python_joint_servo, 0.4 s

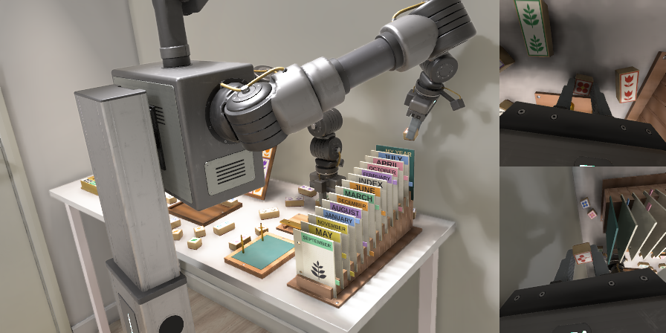R joints 113 28 -120 80 -50 31 43, 643 -186 1081, 9 39 -92, -94 -28 -22, 30. L joints 85 -3 -117 79 -63 0 -3, 499 12 827, 0 0 -100, 6 -100 0, 30. Torso joints 776. Base. Camera -401 -918 1452, 52 78 -33, 81 -58 -11
right.servo_j([1.969, 0.483, -2.100, 1.396, -0.865, 0.549, 0.747])
right.gripper.move(0.030)
left.servo_j([1.490, -0.049, -2.033, 1.386, -1.107, 0.004, -0.052])
left.gripper.move(0.030)
torso.move(0.776)
base.move(0.000, 0.000, 0.000)

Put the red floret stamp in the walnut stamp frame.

right.servo_j([1.997, 0.454, -2.051, 1.462, -0.904, 0.535, 0.837])
right.gripper.move(0.022)
left.servo_j([1.551, -0.003, -2.000, 1.501, -1.143, 0.008, -0.036])
left.gripper.move(0.022)
